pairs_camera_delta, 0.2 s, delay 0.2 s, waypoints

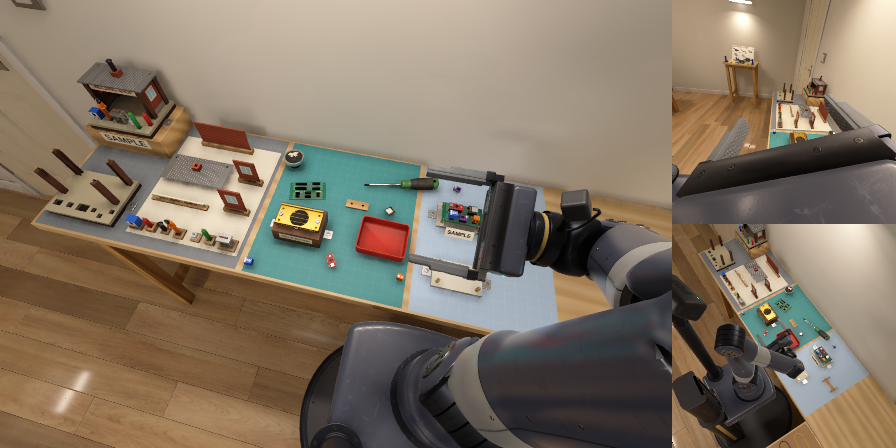R 122 -12 421, -96 -21 20, 23 -97 11, 110. Base. Head 14 60. Camera 706, 0 -50 -86

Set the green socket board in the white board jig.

position x=-15 y=-12 z=+15 rotation rx=-1.8 ry=-0.3 rz=-7.9 | base forward=+0 left=-1 turn_left=+0.0 | head pan=-0.7 tilt=-0.1
